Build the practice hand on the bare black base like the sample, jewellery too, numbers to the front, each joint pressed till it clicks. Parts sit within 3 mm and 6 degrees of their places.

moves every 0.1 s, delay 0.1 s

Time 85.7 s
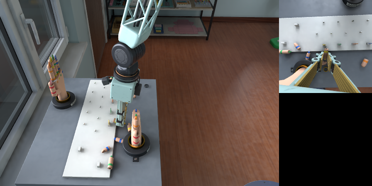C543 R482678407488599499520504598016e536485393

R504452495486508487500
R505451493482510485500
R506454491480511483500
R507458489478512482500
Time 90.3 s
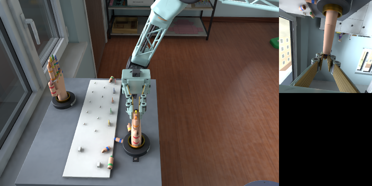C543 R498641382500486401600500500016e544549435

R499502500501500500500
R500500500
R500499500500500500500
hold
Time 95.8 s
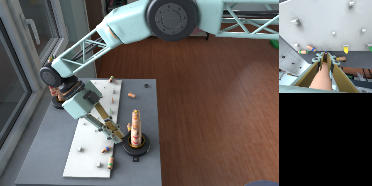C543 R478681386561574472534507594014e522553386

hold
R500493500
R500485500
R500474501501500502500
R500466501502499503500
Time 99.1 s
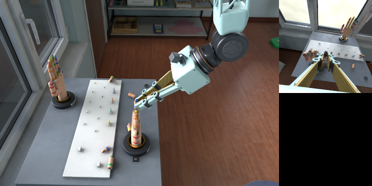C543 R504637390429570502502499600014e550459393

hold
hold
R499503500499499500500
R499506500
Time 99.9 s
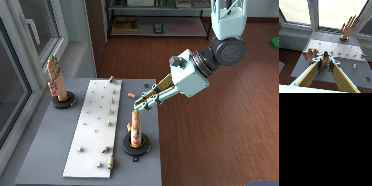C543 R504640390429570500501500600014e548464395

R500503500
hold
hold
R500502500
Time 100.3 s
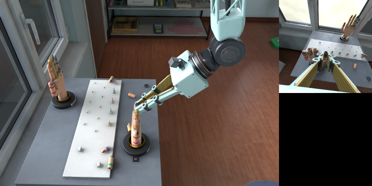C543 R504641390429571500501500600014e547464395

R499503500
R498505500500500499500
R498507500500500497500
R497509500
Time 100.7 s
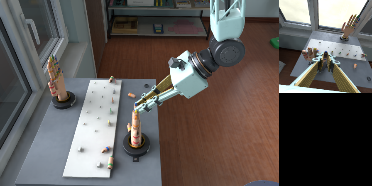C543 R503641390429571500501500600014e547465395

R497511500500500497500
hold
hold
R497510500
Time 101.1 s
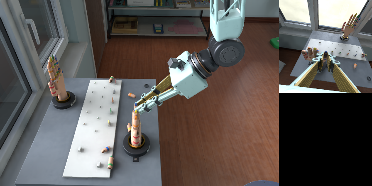C543 R503642390430571500501500600014e547465395

hold
hold
R498506500500500499500
R500502500500500500500
R500500500500500500500
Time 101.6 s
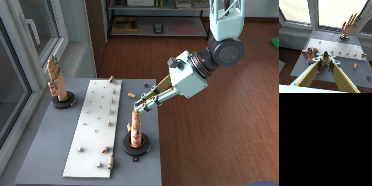C543 R503642390430571500501500600014e547465395

R500499500500500500500
hold
hold
R500499500500500500510
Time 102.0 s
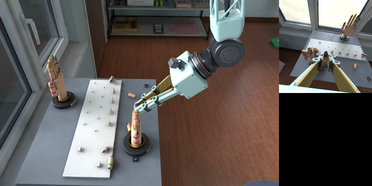C543 R503642390429571501501500600014e547465395

hold
hold
hold
R500499500
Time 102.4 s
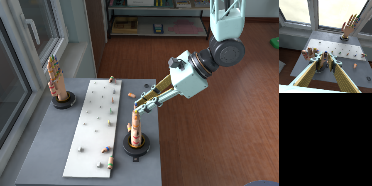C543 R503641390429571501501500600024e547465395

R502493500
R505485500
R508472499502499500500
R508460498504497500500
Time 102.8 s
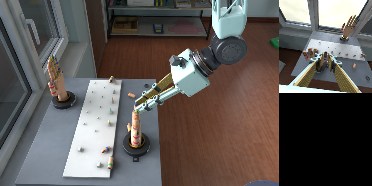C543 R504638390429571501501500600024e549462395

R505455495510492498500
R499456492516487495500
R492466489520483492500
R488476487521481490500
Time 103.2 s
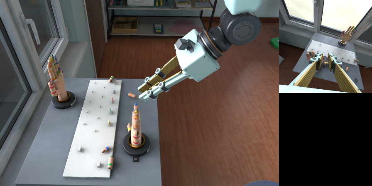C543 R506621388431572503490486599024e561442387

R484486487521480489500
R481493486519479487500
R479500485518478486500
R478507485516478485500
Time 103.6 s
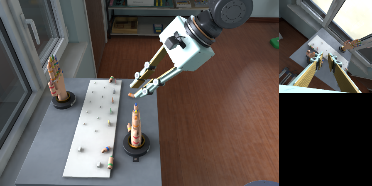C543 R500614382442581506458463583024e569429372

R479512485512479485500
R481514487509481487500
R483515490507483489500
R488512492504488492500
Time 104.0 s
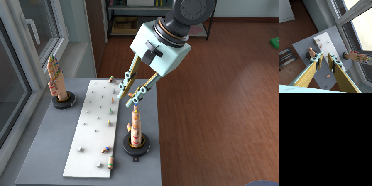C543 R491618377459591507427463557024e566430364

R493509495501493495500
R497507499501496498500
R496506500501497498500
R497507498501497498500
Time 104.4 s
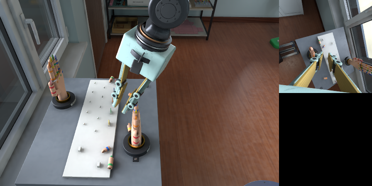C543 R487622374467594505417468545024e561434363

R496506496501496498500
R495507495500495497500
R495507496500496497500
R496507498500496498500
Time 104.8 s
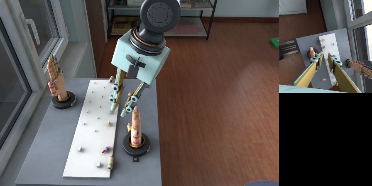C543 R486625373470595504413471540024e559437362

R496506497500496498500
R496506497500496497500
R495509497500495497500
R489524494499489493500
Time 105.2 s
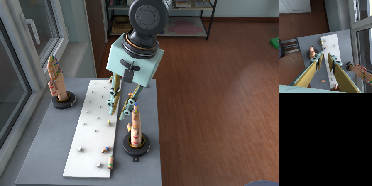C543 R484628372474597503410475535024e556440362

R483542489498484489500
R481554488497483488500
R485556490496486490500
R490552493496490493500
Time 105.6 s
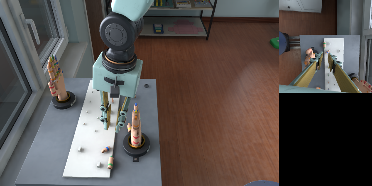C543 R478644369489599497402489516024e544456363

R493551495497493496500
R496540496498496498500
R498528498499499500500
R499520499499500500500
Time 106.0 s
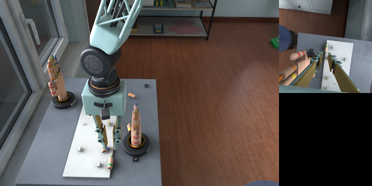C543 R475664366500600492400500505024e533477365

R501518499
R500511500
R500504500
hold
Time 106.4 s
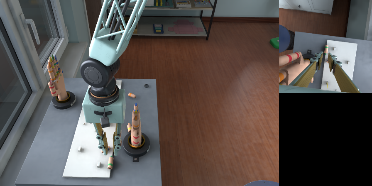C543 R475672366500600491400501505024e530484366

hold
R499505500
R499509500
R500515500500499500500
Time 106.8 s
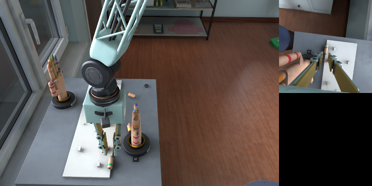C543 R475672366500600491400500505024e530484366

R500515499
R500513499
R500510500
R501507500
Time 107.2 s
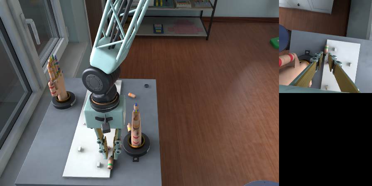C543 R474678366500600491400500504024e528489366

R500505500
hold
hold
R500500500500500500475
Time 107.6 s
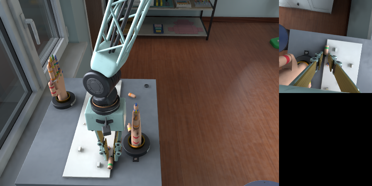C543 R474681366500600491400500504024e527491366

R500500500
hold
hold
hold
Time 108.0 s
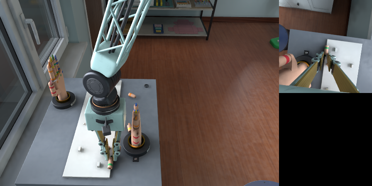C543 R474681366500600491400500504016e527491366

hold
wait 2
R500492500500501500500
R500481500500503499500
R501466501498509498500
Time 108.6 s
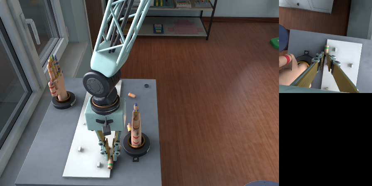C543 R474680366500600491400500505016e528490366

R503456502496516496500
R504450504494524494500
R506450506493529491500
R507455507492530489500
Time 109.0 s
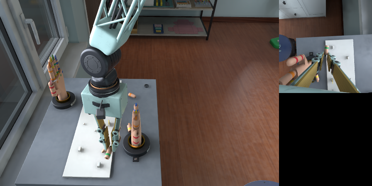C543 R475662366500599487404504527016e534476368

R508461508491530489500
R508466509490530488500
R508471509490530487500
R508474509490529486500
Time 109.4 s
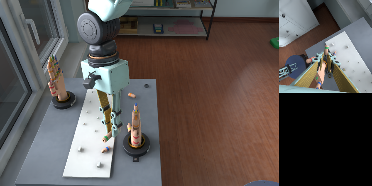C543 R479645370506597475426521564016e540467376

R509477509490529485500
R509480509490529485500
R509482510489528484500
R510484510489527483500
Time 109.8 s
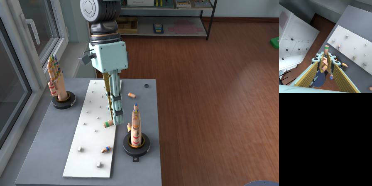C543 R482635373510591459466542584016e544465386

R510485510488526482500
R509487509488525481500
R509489509487525480500
R510491510487524480500
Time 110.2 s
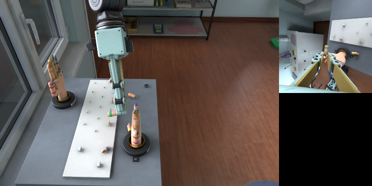C543 R487628377512580442511557581016e546469398

R510492510487523479500
R509493509486522478500
R509496510485521477500
R509498510485520477500
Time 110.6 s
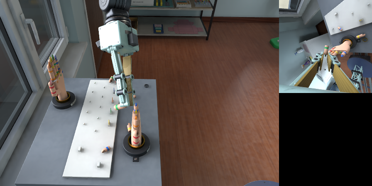C543 R491624381511565425554559560016e547477411

R509499509484519476500
R508501509483518476500
R508504509483516475500
R508507508482514475500
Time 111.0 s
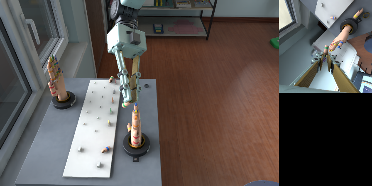C543 R494623385507545411585544529016e548490424

R507510507482513475500
R506514506482511476500
R505517505484508479500
R503517502489505486500
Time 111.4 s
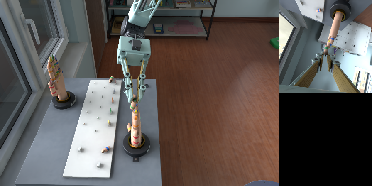C543 R497627388502520402599514505016e548510434

R501514500493503492500
R501508499
hold
hold
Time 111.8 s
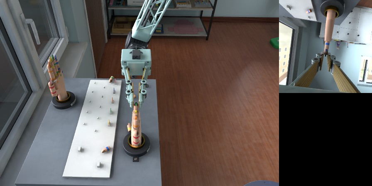C543 R498632388499508400600500499016e548523438

hold
R500503501
R500505501500500499500
R499506500
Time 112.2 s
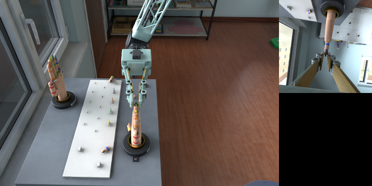C543 R498632388499509400600501499016e548523438

R500506500
R500506500500501500500
R500505500
hold
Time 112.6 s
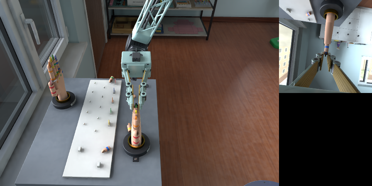C543 R498635388499509400600500499016e547526438

R500500500501500500500
hold
R500500500
hold
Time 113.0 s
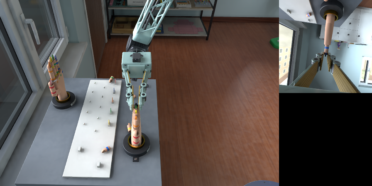C543 R498636388498509400600500498016e548526438

R500502500
R500503500
R500504500501500500500
R500506500503500500500
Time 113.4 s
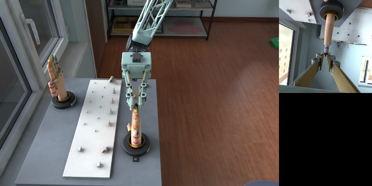C543 R498636388499509400600500499016e547526438

R500507500
R500508500503500500500
hold
hold
